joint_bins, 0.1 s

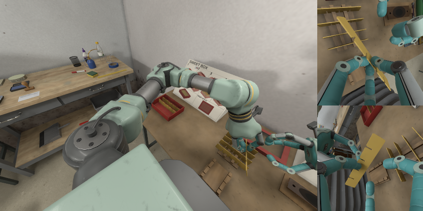R joints 74 34 -71 80 158 -89 134, 505 -41 1029, -31 82 -49, 16 -46 -87, 53, tips 0 -35 136, 30 18 136, -30 17 136. L joints 87 33 -80 121 106 -82 -138, 448 7 1020, 17 -48 -86, 29 -81 51, 3, tips 0 10 147, 8 -5 147, -7 -5 147. Torso joints 371. Base. Head 52 43. Camera 78 65 1410, 45 57 -69, 79 -62 0

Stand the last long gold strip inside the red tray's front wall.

134 132 128 136 121 118 121 96 128 128 128 128 128 128 128 128 128 130 139 125 129 136 125 133 0 128 128 128 128 128 128 128 128 128 128 128 128 128 128 128
